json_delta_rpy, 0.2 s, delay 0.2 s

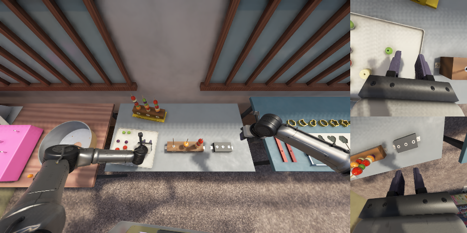R 436 -355 318, 0 0 -100, 0 -100 0, 24. L 396 225 97, 63 0 -78, 1 -100 0, 35. Base. Head 6 64. Camera 221 6 940, 43 4 -90, 10 -99 0

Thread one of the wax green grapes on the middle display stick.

{"left": {"position": {"x": 8.2, "y": 15.7, "z": -9.1}}}
